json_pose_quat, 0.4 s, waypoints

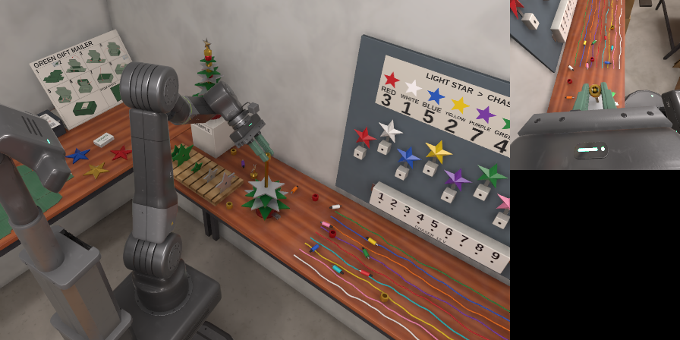R 495 -82 258, 2 -71 -71, -100 -2 0, 21. Base. Camera -365 -581 1112, 62 39 -68, 53 -85 0
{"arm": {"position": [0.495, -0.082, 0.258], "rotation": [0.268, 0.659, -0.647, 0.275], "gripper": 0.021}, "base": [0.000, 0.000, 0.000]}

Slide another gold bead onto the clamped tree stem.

{"arm": {"position": [0.495, -0.082, 0.185], "rotation": [0.265, 0.664, -0.643, 0.273], "gripper": 0.000}}
